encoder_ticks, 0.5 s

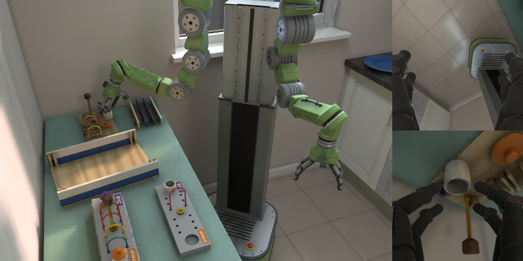R joints 87 -1 15 94 149 98 63, 102 -684 78, 0 -45 -89, 100 0 0, 47, tips 18 -32 146, 18 31 147, -18 32 146, -18 -31 147. L joints 32 -32 70 72 56 -142 114, 370 377 128, 0 0 -100, 0 -100 0, 126, tips 18 74 147, 18 -74 147, -18 -74 147, -18 74 147. Torso joints 835. Base. Camera 1428 335 974, -78 -31 -55, -36 93 -1
3035,2034,2222,3123,3739,3165,2765,47,18,-32,146,18,31,147,-18,32,146,-18,-31,147,2411,1684,2841,2871,2681,429,3342,126,18,74,147,18,-74,147,-18,-74,147,-18,74,147,835,0,0,2048

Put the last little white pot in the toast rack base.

3036,2038,2195,3100,3766,3102,2791,47,18,-32,146,18,32,147,-18,32,146,-18,-31,147,2411,1684,2841,2871,2681,429,3342,126,18,74,147,18,-74,147,-18,-74,147,-18,74,147,835,0,0,2048
